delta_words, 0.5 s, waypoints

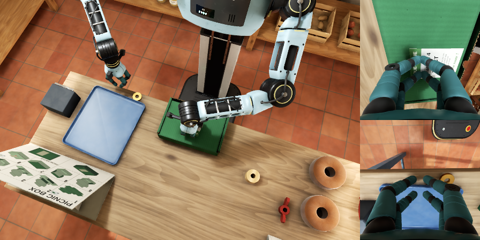R -309 1029 569, -3 100 -9, 94 0 -35, 12, tips 18 -14 131, 19 14 131, -19 13 131, -19 -13 131. L 10 1008 334, 3 100 9, 32 -9 94, 0, tips 18 6 131, 19 -5 130, -19 -2 130, -19 8 131. Base. Camera 1960, -3 94 35, 100 3 0

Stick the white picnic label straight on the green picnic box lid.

R left 1 down 6 near 2 tipaway 0 open 46t500477500i500523500m500524500r500476500 L right 11 up 33 away 28 tipnear 5 cw 16 tipright 2 open 64t500535501i500463502m500462502r500533500 B500500500
